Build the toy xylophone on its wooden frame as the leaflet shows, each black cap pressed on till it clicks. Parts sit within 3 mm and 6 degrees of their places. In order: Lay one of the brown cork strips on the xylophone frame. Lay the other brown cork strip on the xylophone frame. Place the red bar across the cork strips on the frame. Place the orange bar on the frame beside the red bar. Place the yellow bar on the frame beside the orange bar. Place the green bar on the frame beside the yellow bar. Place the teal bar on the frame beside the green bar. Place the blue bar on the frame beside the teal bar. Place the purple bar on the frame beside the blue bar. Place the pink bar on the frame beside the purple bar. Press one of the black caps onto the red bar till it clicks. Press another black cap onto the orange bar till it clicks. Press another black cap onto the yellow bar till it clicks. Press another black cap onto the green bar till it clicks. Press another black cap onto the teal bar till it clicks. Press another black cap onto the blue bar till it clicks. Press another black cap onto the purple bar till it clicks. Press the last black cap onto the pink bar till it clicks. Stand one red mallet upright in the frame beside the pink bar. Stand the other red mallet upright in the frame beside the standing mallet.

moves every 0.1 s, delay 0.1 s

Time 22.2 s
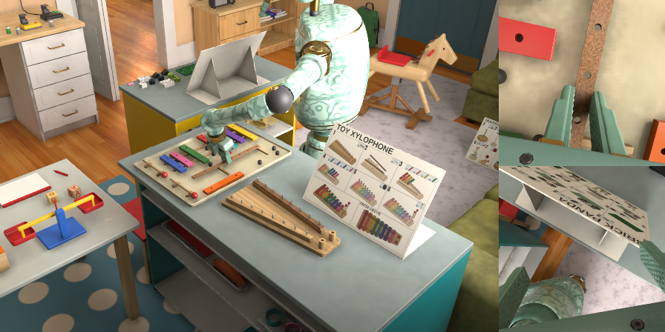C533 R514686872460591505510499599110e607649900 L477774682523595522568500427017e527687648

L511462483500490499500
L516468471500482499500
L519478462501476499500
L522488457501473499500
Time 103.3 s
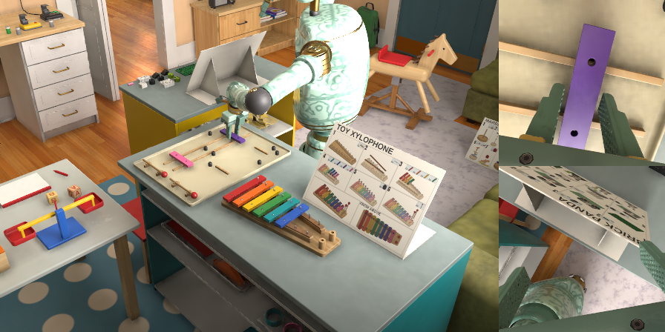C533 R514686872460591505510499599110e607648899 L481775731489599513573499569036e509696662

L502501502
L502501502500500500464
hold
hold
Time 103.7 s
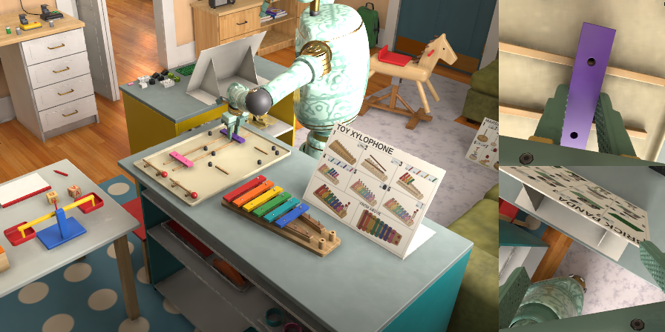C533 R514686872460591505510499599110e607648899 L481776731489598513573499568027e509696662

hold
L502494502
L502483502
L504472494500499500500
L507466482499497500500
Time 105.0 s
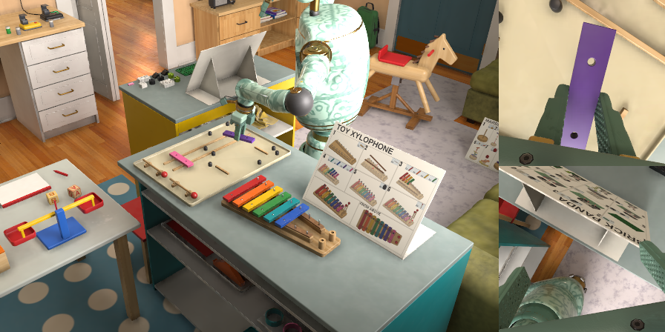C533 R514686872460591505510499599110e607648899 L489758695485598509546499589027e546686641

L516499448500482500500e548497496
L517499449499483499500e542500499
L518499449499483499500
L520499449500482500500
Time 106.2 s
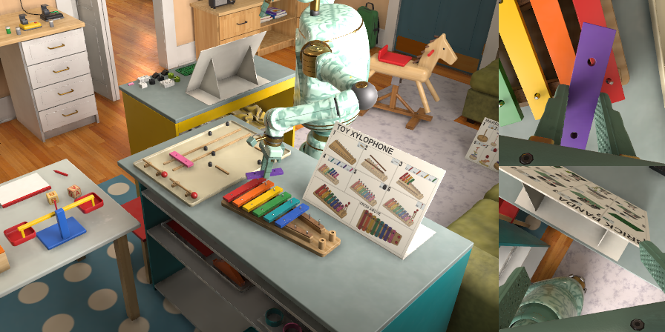C533 R514686872460591505510499599110e607648899 L514757629483598496471499596027e596682645

L529499454499483499500e493505497
L530499455500483500500
L530499456500483500500
L531499455500483500500
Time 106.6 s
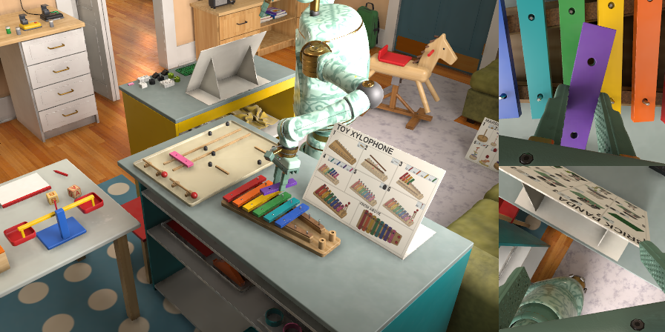C533 R514686872460591505510499599110e607649899 L525756609485599492448499585027e601683648

L530500457499485500500e480508490
L529502459499489500500e476512488
L525504465500494499500
L519506475
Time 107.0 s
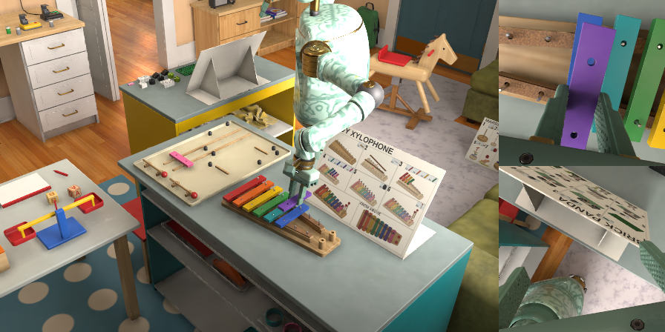C533 R514686872460591505510499599110e607648899 L537756589487598489431499572027e600684647

L511506487499499500500
L505504497
L502502502500500500500
L501501504
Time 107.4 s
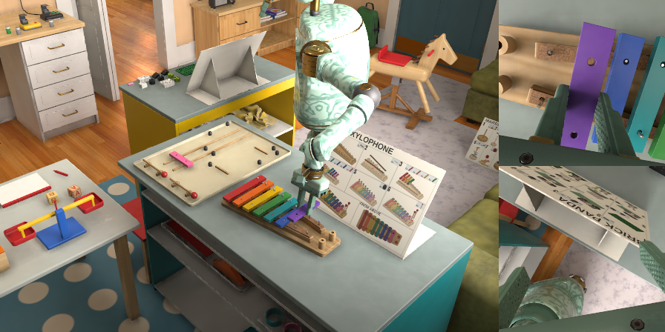C533 R514686872460591505510499599110e607648899 L542757581487598488429499571027e598684646

hold
hold
L501507504
L501512505500500500500
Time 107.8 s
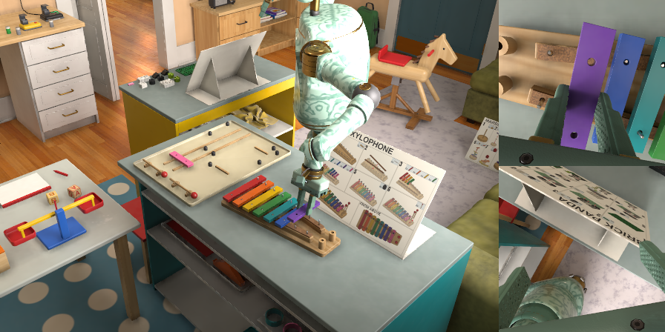C533 R514686872460591505510499599110e607648899 L542757581488599488429500571027e598684646

L501514505
L501512505
L501510504500500500500
L501509504
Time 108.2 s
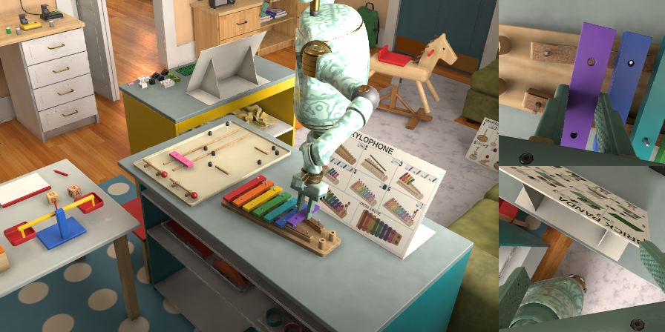C533 R514686872460591505510499599110e607648899 L542762581488598488429500571027e597686646

L502511505
L502512505
L502512504
L502511504
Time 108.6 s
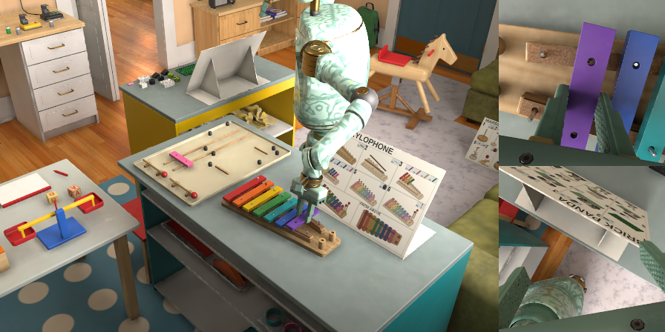C533 R514686872460591505510499599110e607648899 L542766581488598488429500571027e596687645

hold
hold
hold
L502502505501500500510
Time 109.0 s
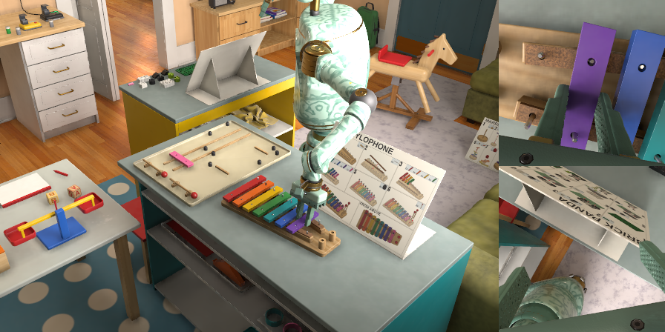C533 R514686872460591505510499599110e607648899 L542769581488598487429500571027e595688645

L501502505501500500509
hold
L502501505500499500500
L502499505
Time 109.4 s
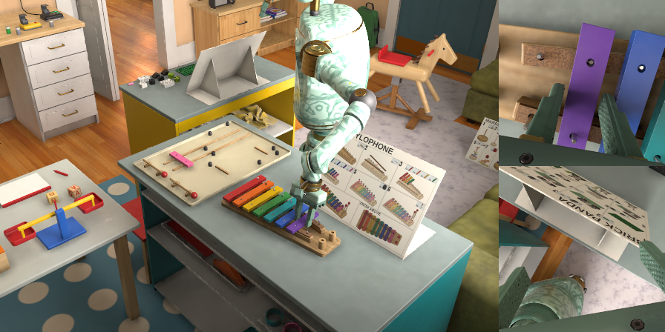C533 R514686872460591505510499599110e607648899 L542769581488599488430500571036e595688645

L502489505e482505493
L500479506e485502494
L489476516501502500500
L475479527500505501500
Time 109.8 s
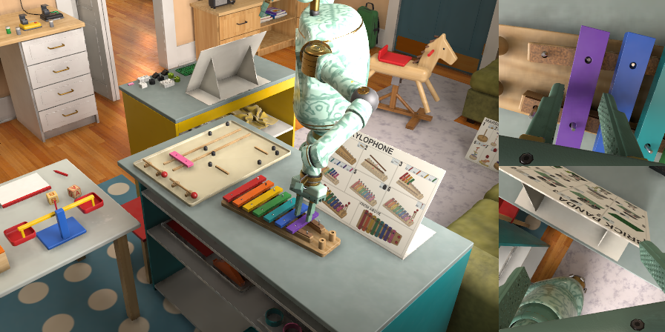C533 R514686872460591505510499599110e607648899 L541762581488598487429501571036e597687646

L466487535500510501500
L462494539500514501500
L460498540499516501500e473505489
L460500540499518502500
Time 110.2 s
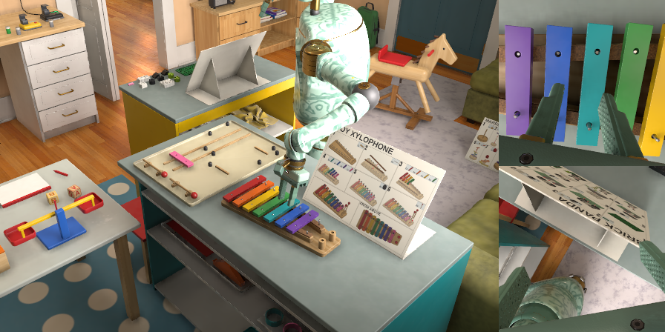C533 R514686872460591505510499599110e607648899 L526757595485598488441501581036e597683646

L461500540500519502500
L461501540500519502500
L460501540500519502500e463506488
L461501540500519502500
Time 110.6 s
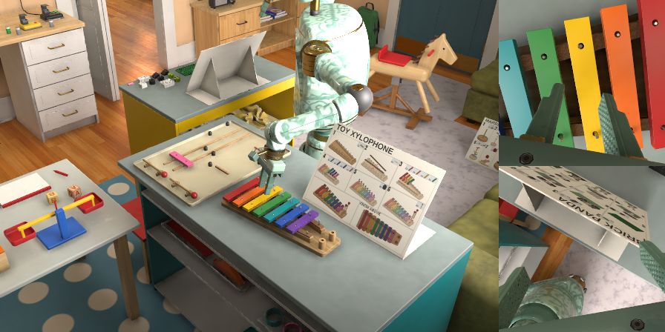C533 R514686872460591505510499599110e607648899 L509757611480598491465501594036e591684643

L461500541500519503500
L461500541501519503500
L462501540501518502500
L461501540501518502500
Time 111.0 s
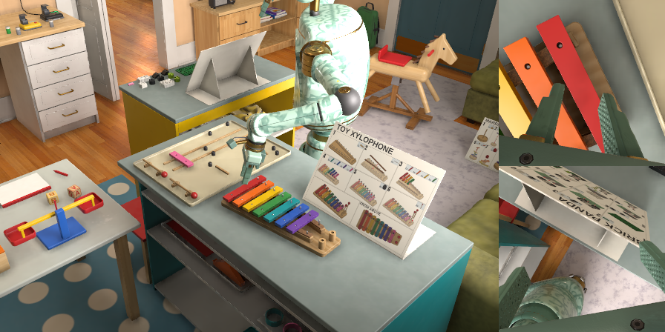C533 R514686872460591505510499599110e607648899 L492758627475597498493500600036e581685640

L461500541500519502500
L462500541500519502500
L463500541501519502500
L463500541501519502500
